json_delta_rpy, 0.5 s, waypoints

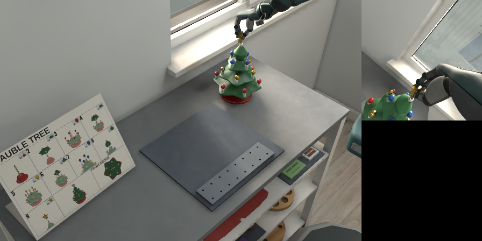R 701 5 301, 12 2 -99, 99 -5 12, 1, tips 17 38 124, 29 54 125, 8 56 125. Camera -146 1190 1195, 52 -52 -68, -71 -71 0

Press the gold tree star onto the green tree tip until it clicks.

{"arm": {"position": {"x": 0.2, "y": 0.2, "z": 4.1}, "rotation": {"roll": 0.0, "pitch": 0.1, "yaw": 0.0}, "grip": 0.00, "thumb": {"thumb_x": 3.7, "thumb_y": 25.6, "thumb_z": -11.5}, "index": {"index_x": -9.5, "index_y": -16.7, "index_z": -8.1}, "middle": {"middle_x": -2.8, "middle_y": -11.4, "middle_z": -5.9}}}
